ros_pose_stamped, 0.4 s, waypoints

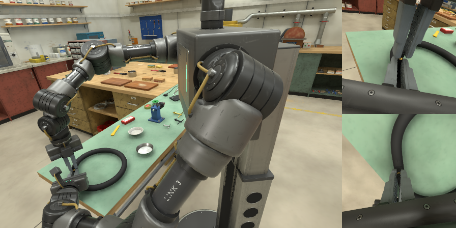R 589 -33 68, 0 -1 -100, -82 -58 0, 9. L 587 -25 37, 30 -92 -26, -95 -31 0, 9. Base. Camera 207 549 568, -4 -89 -46, -100 8 -5
right_pose: {position: {x: 0.5892, y: -0.0329, z: 0.0678}, orientation: {x: 0.889, y: -0.459, z: 0.002, w: 0.003}}
right_gripper: {position: 0.0088}
left_pose: {position: {x: 0.5867, y: -0.0248, z: 0.0375}, orientation: {x: 0.642, y: -0.467, z: 0.491, w: 0.359}}
left_gripper: {position: 0.0086}
base: {forward: 0.0000, left: 0.0000, turn_left: 0.000}

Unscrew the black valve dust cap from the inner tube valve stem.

right_pose: {position: {x: 0.5887, y: -0.0320, z: 0.0682}, orientation: {x: 1.000, y: -0.015, z: 0.000, w: 0.002}}
right_gripper: {position: 0.0000}
left_pose: {position: {x: 0.5875, y: -0.0250, z: 0.0378}, orientation: {x: 0.643, y: -0.465, z: 0.491, w: 0.359}}
left_gripper: {position: 0.0000}
